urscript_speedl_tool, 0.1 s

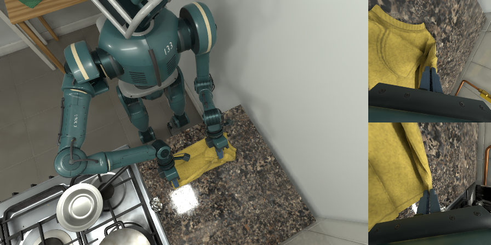R -21 945 65, 27 80 -54, 34 -61 -72, 4. L 173 909 184, 26 80 -54, 35 -60 -72, 3. Base. Camera 1124, 2 94 35, 100 -2 0

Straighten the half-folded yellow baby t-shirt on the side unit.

speedl(in_tool([-0.001, -0.018, 0.002, -0.10, -0.01, -0.01]), a=5) # right
rq_move(242) # right
speedl(in_tool([0.001, -0.060, 0.015, -0.15, -0.01, 0.00]), a=5) # left
rq_move(255) # left
set_base([0.000, 0.000, 0.00])
